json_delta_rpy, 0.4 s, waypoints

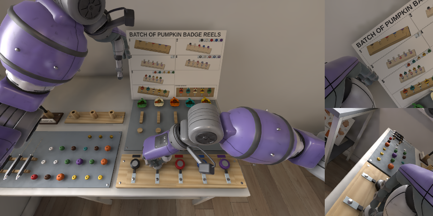R 318 15 42, 0 0 -100, 0 100 0, 5, tips 15 37 124, 24 57 126, 7 57 125, -10 40 66. L 563 125 236, -1 0 -100, -100 0 1, 96, tips 15 12 123, 21 -106 124, 4 -106 125, -13 -107 122. Base. Head 0 50. Camera 177 -1 476, 64 0 -77, 0 -100 0

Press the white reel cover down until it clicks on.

{"right": {"position": {"x": 0.3, "y": 0.5, "z": -14.6}, "rotation": {"roll": -0.7, "pitch": 0.2, "yaw": -0.5}, "thumb": {"thumb_x": -1.0, "thumb_y": 0.3, "thumb_z": 0.2}, "index": {"index_x": 0.0, "index_y": 0.9, "index_z": 0.1}, "middle": {"middle_x": -0.3, "middle_y": 0.4, "middle_z": 0.0}, "ring": {"ring_x": 0.0, "ring_y": 0.4, "ring_z": -0.5}}, "left": {"position": {"x": -0.1, "y": 0.2, "z": -0.6}, "rotation": {"roll": 0.1, "pitch": -0.4, "yaw": 0.0}}, "base": {"forward": 0.6, "left": 0.3, "turn_left": 0.0}, "head": {"pan": 0.1, "tilt": 0.0}}
